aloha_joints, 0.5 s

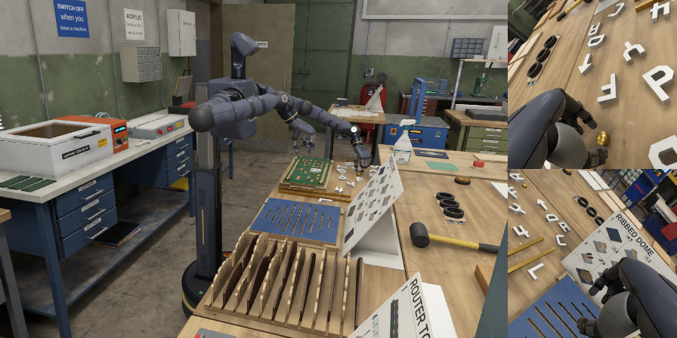R joints 82 86 -71 134 77 -67 34, 426 -290 271, 0 0 -100, 96 29 0, 19, tips 15 23 125, 15 71 125, 6 44 74, -10 40 66, -21 39 59. L joints 68 41 -86 54 118 -45 -60, 655 279 29, 2 -3 -100, -59 81 -4, 17, tips 15 -24 125, 15 -67 126, 6 -44 74, -10 -40 66, -21 -39 59. Torso joints 779. Base. Camera 620 -1650 653, -27 91 -32, 96 29 2
[1.182, 0.723, -1.507, 0.950, 2.059, -0.789, -1.040, 0.17, 0.015, -0.024, 0.125, 0.015, -0.067, 0.126, 0.006, -0.044, 0.074, -0.010, -0.040, 0.066, -0.021, -0.039, 0.059, 1.429, 1.498, -1.240, 2.343, 1.343, -1.165, 0.601, 0.20, 0.015, 0.023, 0.125, 0.015, 0.071, 0.125, 0.006, 0.044, 0.074, -0.010, 0.040, 0.066, -0.021, 0.039, 0.059, 0.779, 0.000, 0.000, 0.000]

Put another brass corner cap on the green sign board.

[1.153, 0.701, -1.490, 0.911, 2.066, -0.784, -1.075, 0.00, 0.015, -0.030, 0.125, 0.016, -0.057, 0.125, 0.006, -0.044, 0.074, -0.010, -0.040, 0.066, -0.021, -0.039, 0.060, 1.429, 1.496, -1.240, 2.342, 1.342, -1.166, 0.602, 0.20, 0.015, 0.022, 0.124, 0.015, 0.071, 0.125, 0.006, 0.044, 0.074, -0.010, 0.040, 0.066, -0.021, 0.039, 0.059, 0.779, 0.000, 0.000, 0.000]
